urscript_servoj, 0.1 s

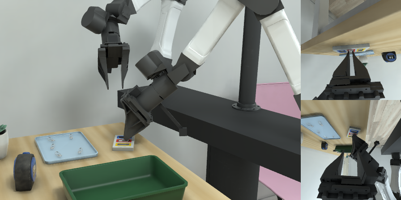R joints 5 -17 134 34 50 -47, 324 -192 944, 32 67 -67, -89 45 3, 40. L joints 56 29 118 -15 104 13, 355 -80 824, 60 -45 -65, 60 80 0, 9. Camera 921 757 1197, -59 -77 -26, -80 61 1
servoj([0.0860, -0.2961, 2.3348, 0.5949, 0.8756, -0.8160]) # right
rq_move(119) # right
servoj([0.9774, 0.5028, 2.0626, -0.2534, 1.8208, 0.2281]) # left
rq_move(225) # left

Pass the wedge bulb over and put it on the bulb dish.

servoj([0.0897, -0.2780, 2.3273, 0.5915, 0.8696, -0.8308]) # right
servoj([0.9774, 0.5016, 2.0624, -0.2507, 1.8205, 0.2282]) # left
rq_move(235) # left
